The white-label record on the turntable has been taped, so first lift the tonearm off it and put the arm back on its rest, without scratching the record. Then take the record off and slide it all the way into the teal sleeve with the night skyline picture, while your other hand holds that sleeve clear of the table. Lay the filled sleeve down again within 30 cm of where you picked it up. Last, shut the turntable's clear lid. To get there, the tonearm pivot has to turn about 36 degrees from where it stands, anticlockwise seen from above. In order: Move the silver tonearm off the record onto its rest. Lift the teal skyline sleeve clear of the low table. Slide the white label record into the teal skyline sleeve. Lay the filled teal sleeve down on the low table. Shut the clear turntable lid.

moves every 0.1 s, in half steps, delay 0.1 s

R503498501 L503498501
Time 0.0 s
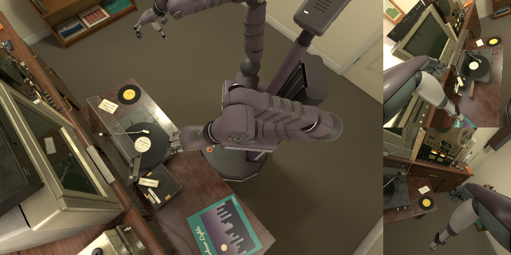C567 R448691449500600500400500509114t515476637i521609641m504609641r487610636l472611618e565647465 L499669304500600500600500491114t515524637i521391641m504391641r487390636l472389618e605655314

Rm500498500
Ri498500500m500476498r500488501l500497502
Ri496500500m501444479r501451491l498472508
R500500500i495500500m502435453r502430464l501433494
Ri496500500m502458448r503443438l505426459
Rm502484465r502474453l506459441 L500500500
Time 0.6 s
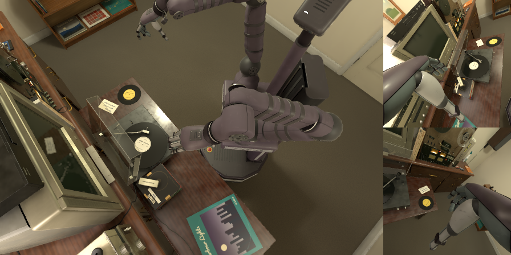C567 R448691450500600500400500509090t515475637i517609641m505551616r489557623l471573625e565647465 L499669304500600500600500491114t515524637i521391641m504391641r487390636l472389618e605655314

Rr502495479l504491458
Rm500499495r501500492l502501484
Rr500501494l501501494
Lt508495502i500496499m500499500
R503498501 L503498501t538472503i502482494m500491500r500495499l500499500
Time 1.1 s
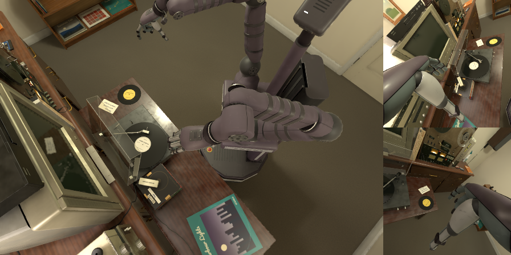C567 R448691449500600500400500509082t515475637i515609641m506535580r491532572l478531565e565647465 L499669304500600500600500491114t515524637i521391641m504391641r487390636l472389618e605655314

Lt565435490i503471487m500467495r498482496l497494496
Lt559405465i505461476m500459490r497467489l494487491
Lt514396447i503475483m500456478r495461480l490479483
Lt481425457i502488489m500474483l490479481
Lt475461476i501494493m500487489r498488490l493487487
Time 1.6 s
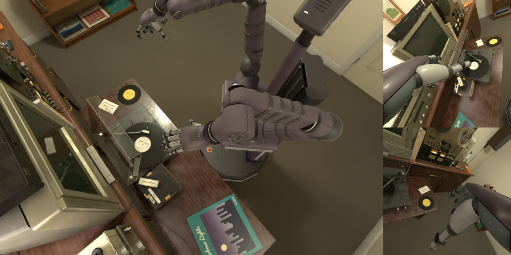C567 R448691449500600500400500509082t515475637i515609641m506535580r491532570l478532563e565647465 L499669304500600500600500491061t590422606i526348618m504344629r484354624l466378611e605655314

Li501494493m500495495r499495495
Rt500501500i500499500 Lt492495498r500496496l499496495
R499506494501494502500t500511502i500488500 L496514495501502497500l499497496
R496518480502488504500t500514502i500488500 L488534488502506495500t497499501r500498499l499498498
R490534463504476505500t500515502i500488500 L476566476504510489500t499500500
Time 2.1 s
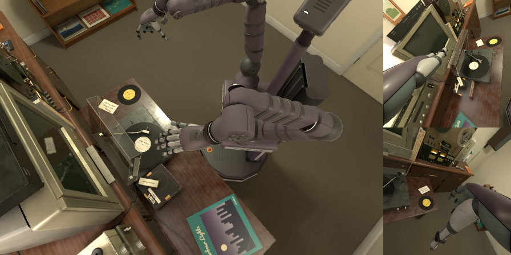C567 R448691449500600500400500508078t515478638i515605641m506535580r491532570l478532563e565647465 L499670304500600500600500491032t562382582i527341610m504329616r482340611l459365598e605655314

R483550446507466506500i500488500 L465594465505514487500l500498497
R480560435508458508500i500488499 L461616456506516484500l500499498
R479564428508454508500i500488492 L463624451509516485500l500501500
R479564428506452508500t500504497i500488485 L472626447510512489500l500501501
R480564430506452508500t500508495i500488485 L481624443512508492500
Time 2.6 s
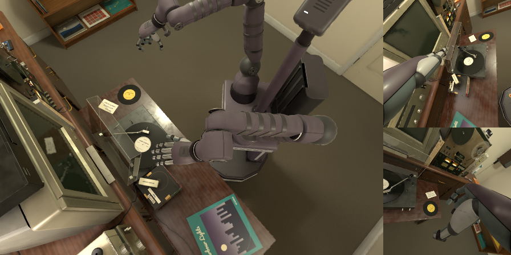C567 R444701439495600504401496484051t515494640i515583638m506535580r491532570l478532563e563647464 L493688297510599503598491481032t561382583i527341610m504329616r482338611l458363595e598653310

R481566432507454510500t500511489i500489491 L489624437512504497500
R480566430507454510500t500511485i501489497 L495624434512502497500
R482566429509454509500t499511487i501489499 L503622433511500500500
R480564430508454508500t499511493i500495500 L513618431510496502500
R481566432508454508500t500512497i500496500 L523616429509492505500
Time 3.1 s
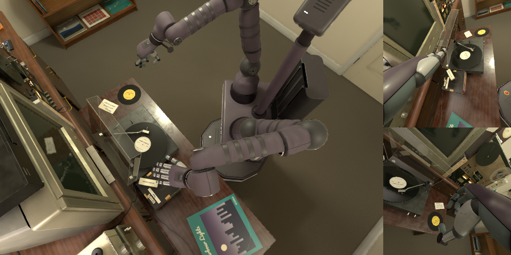C567 R439715424487599507413492452024t515510624i516563623m506535580r491532570l478532563e555648463 L490715285515598512596488476032t561382582i527341610m504329616r482338611l458364596e590652306

R481564432506454508500t501505500i500499500 L531614427510490507500
R481564432507452510500t501502499i501494498m500500498r500500498l500500498 L538614428508488508500
R481564432506452508500t501500500i500499500m500501500r500500499l500500499 L545610430503486507500
R481564432506454508500t500503500m500500501 L554608430501484508500
R481564432506454508500t500504500r500500501l500500501 L562604433499482507500e494510476
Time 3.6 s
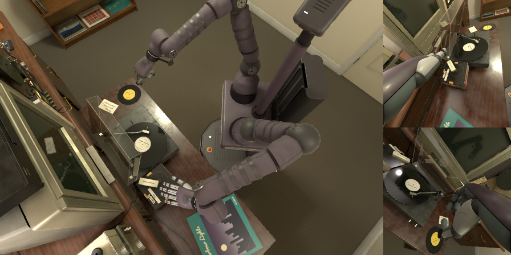C567 R434729409479598507434491425012t516520621i516558622m506535578r491532569l478532562e543652461 L496739270510598519598494482032t561382582i527341610m504329616r482338611l458364596e584652303

R481564432507454510500t500503499i501496498m501500500r501500500 L569602434499480507500
R482564434507452510500t501507498i502491496m500500497r500501497l500501497 L574600434496478506500
R480564435507454510500t500502500i500498499m500501500r499500500l500499500 L581598440495478504500
R480564435506454508500t500500501i499504502r500500502l500499501 L589592445495476502500
R479564433508454508500m500500502 L595588449492476501500
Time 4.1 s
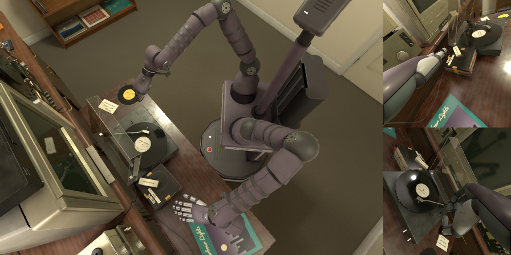C567 R430742395471596504464493407003t516527620i517554620m507535578r491533568l478532561e528661462 L509761256503598519600498496032t561382582i527341610m504329616r482338611l458364596e584656297

R482566434508454508500 L602586453491476500500
R482566434508452508500t500499500 L603584456488476499500
R480566435506454508500 L605582460490474498500
R478566440506458508500 L610578467489474496500
R476568445505466507500 L614574476490474493500
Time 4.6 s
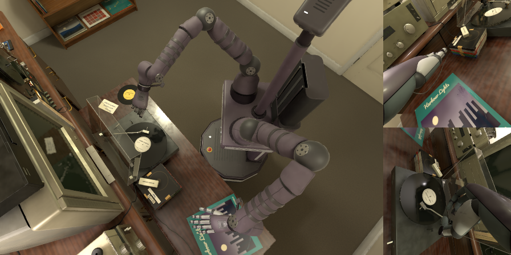C567 R425756380466594499497498400008t516525622i516559623m507535580r492532571l478531563e511675460 L529780245500599514599499514032t561382582i527341610m504329616r482338611l458364596e595662291

R474572452502476505500 L619568482489476490500
R472576462 L621566488491476489500
R469578470 L620564490490476487500
R468578473 L619566493491476489500
R468578473 L600568493491480491500
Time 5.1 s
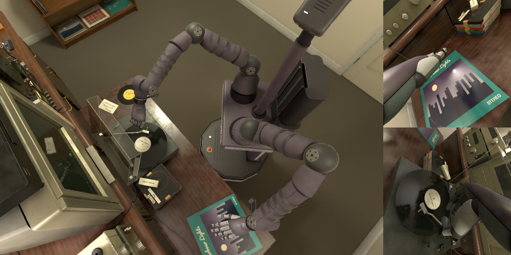C567 R418772370464593495514500401008t516524622i516559623m507535580r492532571l478531563e499690454 L553795241504600508594494532032t561382582i527341610m504329616r482338611l458364596e605667291

R468580473 L573572496493486494500
R472572477 L540568497496492495500
R477558482 L518558501
R486538489 L507540501
R493520494 L503522501
